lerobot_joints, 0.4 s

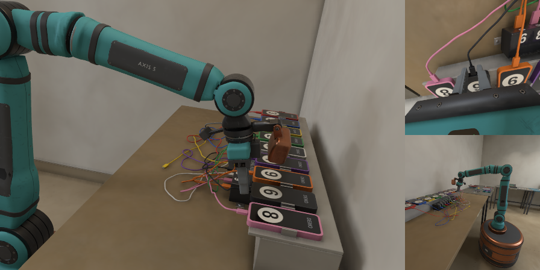R joints 12 -2 105 -1 63 3, 670 -135 118, 23 -6 -97, 25 97 0, 21. Camera 494 -808 513, 8 92 -37, 99 -5 10
{"j1.pos": 12.3, "j2.pos": -2.1, "j3.pos": 105.0, "j4.pos": -0.7, "j5.pos": 63.1, "j6.pos": 2.5, "grip.pos": 20}

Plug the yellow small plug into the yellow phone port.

{"j1.pos": 10.0, "j2.pos": -4.7, "j3.pos": 105.1, "j4.pos": -3.0, "j5.pos": 65.1, "j6.pos": 11.1, "grip.pos": 19}
